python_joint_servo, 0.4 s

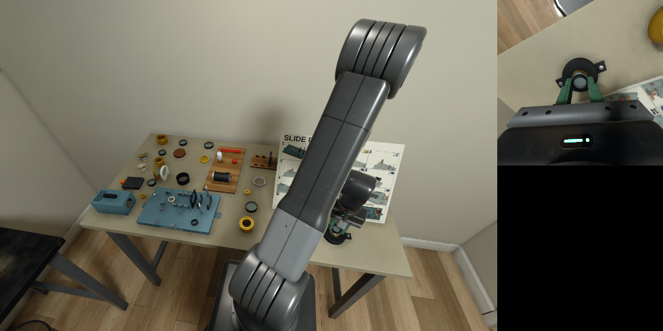R joints 26 46 112 -1 22 -8, 360 -223 46, 0 0 -100, 31 95 0, 28. Torso joints 526. Base. Camera -88 13 751, 70 12 -70, 17 -99 0
arm.servo_j([0.461, 0.801, 1.948, -0.012, 0.390, -0.136])
arm.gripper.move(0.028)
torso.move(0.526)
base.move(0.000, 0.000, 0.000)

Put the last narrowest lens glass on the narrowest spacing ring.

arm.servo_j([0.461, 0.803, 1.948, -0.013, 0.390, -0.135])
arm.gripper.move(0.043)
